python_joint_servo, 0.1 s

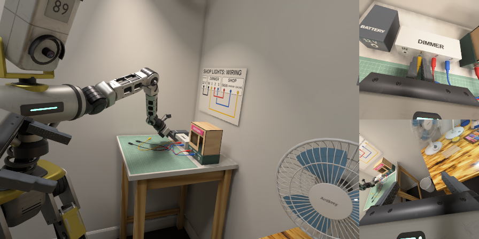R joints 28 36 5 144 -102 87 27, 370 -135 1090, 55 72 -43, 64 -69 -32, 110. L joints 147 62 107 90 -57 -46 41, 169 761 855, 51 58 -64, 75 -66 0, 10. Torso joints 374. Base. Camera 704 -347 1256, -41 89 -21, 89 44 9
right.servo_j([0.489, 0.635, 0.095, 2.510, -1.783, 1.526, 0.475])
right.gripper.move(0.110)
left.servo_j([2.559, 1.076, 1.859, 1.573, -1.001, -0.798, 0.716])
left.gripper.move(0.010)
torso.move(0.374)
base.move(0.000, 0.000, 0.000)

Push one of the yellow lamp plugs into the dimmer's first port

right.servo_j([0.493, 0.635, 0.088, 2.509, -1.787, 1.526, 0.478])
left.servo_j([2.556, 1.086, 1.879, 1.533, -1.014, -0.772, 0.736])
left.gripper.move(0.000)
